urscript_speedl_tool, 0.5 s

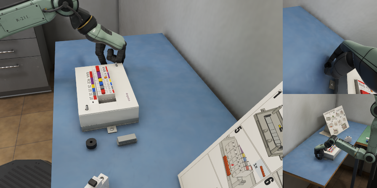R -88 430 713, 1 100 -2, 99 0 14, 10, tips 20 35 149, 21 74 150, 8 54 76, -13 50 67. Base. Camera 451, 2 61 79, 100 -3 0

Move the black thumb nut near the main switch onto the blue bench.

speedl(in_tool([0.015, -0.003, -0.010, 0.00, -0.01, -0.01]), a=5)
rq_move(255)
set_thumb([0.000, 0.000, 0.000])
set_index([0.000, 0.000, 0.000])
set_middle([0.000, 0.000, 0.000])
set_ring([0.000, 0.000, 0.000])
set_base([0.000, 0.000, 0.000])
